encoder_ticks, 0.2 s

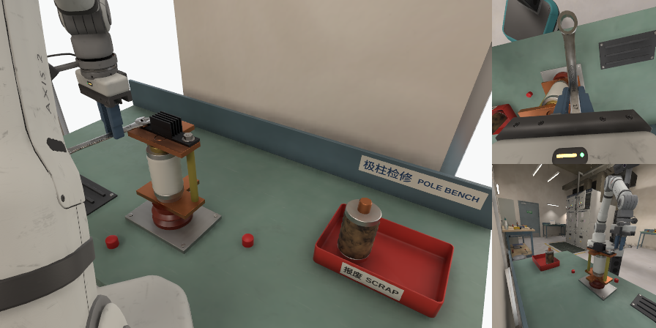R joints -87 27 100 0 53 -125, 88 530 261, 0 -1 -100, -53 85 -1, 18. Torso joints 526. Base. Camera 162 -135 594, 25 79 -56, 95 -30 0
1057,2351,3189,2045,2656,629,18,526,0,0,2048

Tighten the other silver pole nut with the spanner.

1059,2352,3186,2046,2658,627,0,526,0,0,2048
